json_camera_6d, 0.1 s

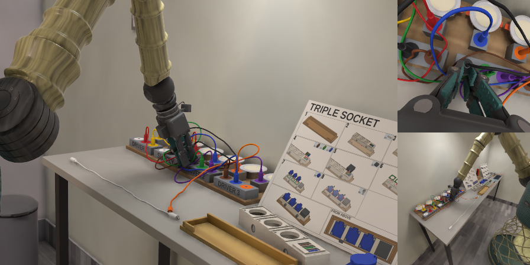R -36 71 1910, 32 84 44, 57 20 -80, 12. Camera 1422, 4 -97 -24
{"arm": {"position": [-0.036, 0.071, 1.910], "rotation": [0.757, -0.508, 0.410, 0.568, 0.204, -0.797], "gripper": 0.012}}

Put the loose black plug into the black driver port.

{"arm": {"position": [-0.036, 0.078, 1.913], "rotation": [0.765, -0.489, 0.419, 0.570, 0.211, -0.794], "gripper": 0.000}}
